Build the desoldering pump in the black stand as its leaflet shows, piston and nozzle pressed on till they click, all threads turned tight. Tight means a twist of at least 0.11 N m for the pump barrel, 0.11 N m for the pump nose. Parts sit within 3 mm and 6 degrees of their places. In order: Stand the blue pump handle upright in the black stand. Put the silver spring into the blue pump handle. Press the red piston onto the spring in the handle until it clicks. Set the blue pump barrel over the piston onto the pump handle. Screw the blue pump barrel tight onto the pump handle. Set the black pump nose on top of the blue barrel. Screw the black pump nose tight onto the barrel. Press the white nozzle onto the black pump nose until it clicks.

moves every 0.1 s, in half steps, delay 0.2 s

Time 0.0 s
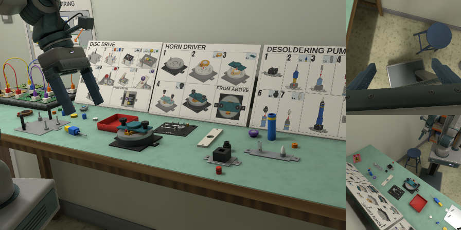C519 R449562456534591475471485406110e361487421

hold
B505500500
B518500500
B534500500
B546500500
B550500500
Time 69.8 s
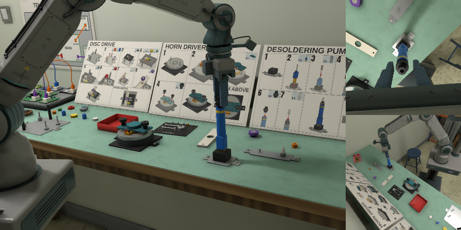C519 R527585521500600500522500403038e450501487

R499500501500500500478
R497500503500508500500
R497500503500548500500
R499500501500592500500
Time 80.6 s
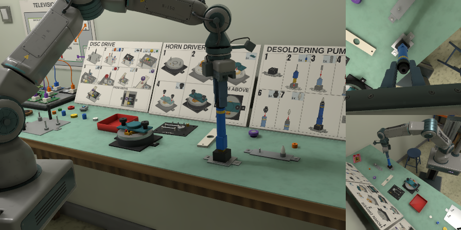C519 R527586522500600501508501400024e442510531

hold
hold
R500500500500500500511
hold
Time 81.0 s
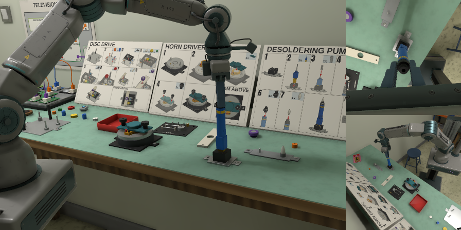C519 R527587522500600500497500400024e441511532

hold
hold
R499500499500474500500
R500500500500426500500
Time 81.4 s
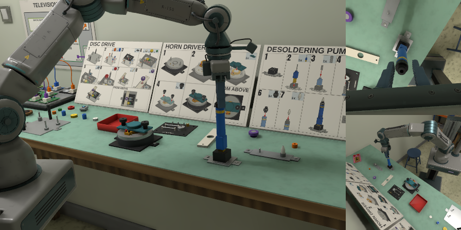C519 R527587522500600500499500400035e441511532

R500500500500392500500
R500500500500382500500
R500500500499382499500
R500500500500382500500
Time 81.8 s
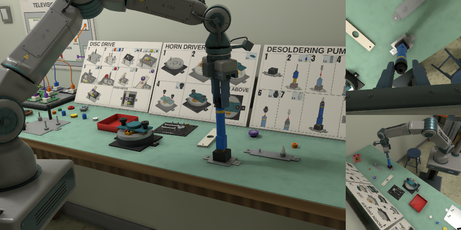C519 R527587522500600500561500421035e442507527

R499500501499380501500
R500500500500380500500
R499500501500382500500
R500498500500382500500
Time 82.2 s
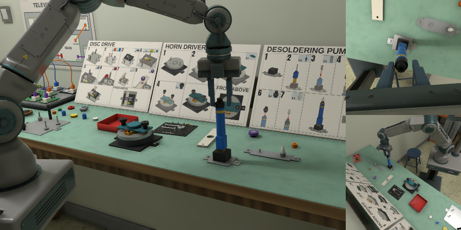C519 R527587522500600500600500498035e442504520

R500500500500380500500
R500500500500380500500
R499500501499382501500
R499500501499382501500
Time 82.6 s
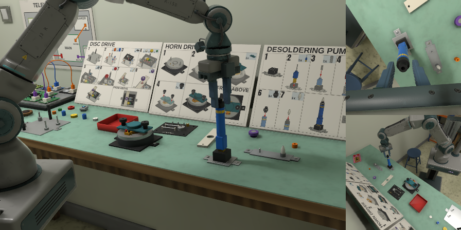C519 R527587522500600500556500583035e443501514

R500500500500382500500
R500500500500380500500
R499500501500380500500
R499500501500382500500
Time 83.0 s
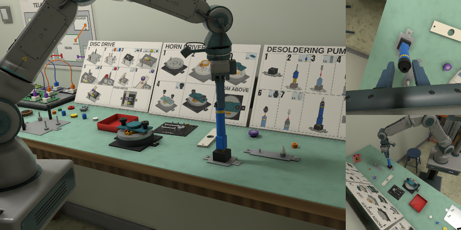C519 R527587522500600500471500596035e445500508

R500500500500382500500
R500500500500380500500
R500500500500380500500
R500500500500382500500
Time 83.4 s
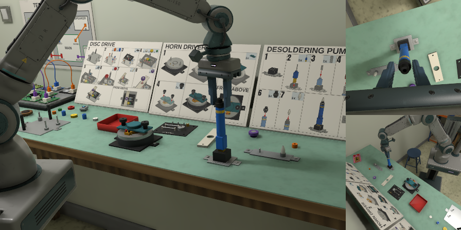C519 R527587522500600500408500538035e446500502

R499498501500382500500
R499500501500380500500
R500500500500380500500
R500500500500382500500
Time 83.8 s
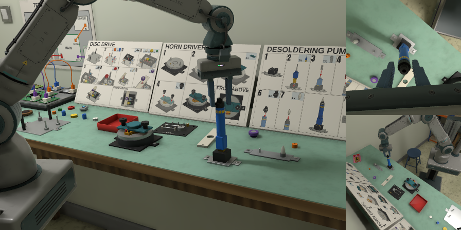C519 R527587522500600500407500463035e448500496

R500500500501382499500
R499500501501382499500
R499500501500408500481
R500500500500454500500
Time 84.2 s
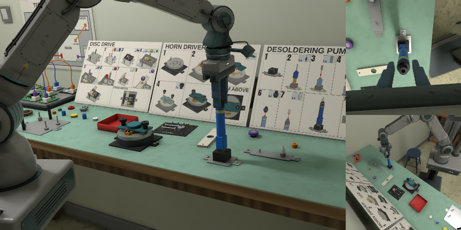C519 R527587522500600500470500405035e449501490

hold
hold
hold
hold
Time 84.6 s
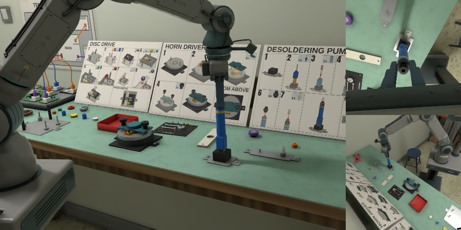C519 R527587522500600500489500401024e450501489

R501500501500546500500
R500500500500594500500
R500500500500612500500
R500500500500612500500
R500500500500614500500
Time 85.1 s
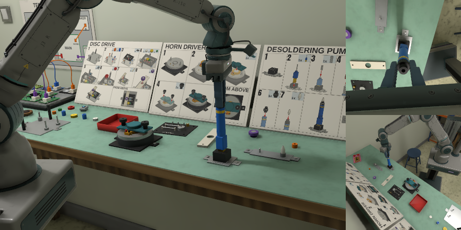C519 R527587522500600500448500415024e449500493

R500500500500614500500
R500500500499614499500
R501500499499614499500
R501500499500614500500
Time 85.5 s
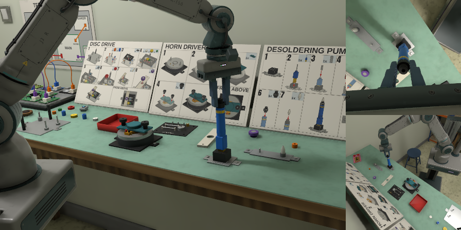C519 R526587522500600500400500493024e447500499

R501500499500612500500
R503500500499612499500
R503500500499614499500
R501500499499614499500
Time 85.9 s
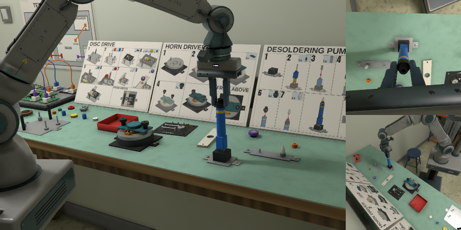C519 R526587522499600500428499569024e446500504

R500500497499614499500
R500500497499614499500
R500500500499612499500
R500500500499612499500e496504521
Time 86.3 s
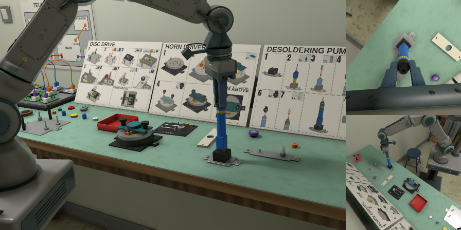C519 R527587522500600500505500600024e444501510

R500500500500614500500
R501500499501614499500
R501500499500614500500
R500500500499614499500
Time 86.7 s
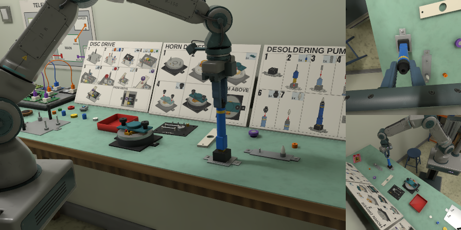C519 R527587522500600500578500563024e443502515

R500500500500612497500
R501500499500612497500
R501500499500614497500
R503500500500614497500
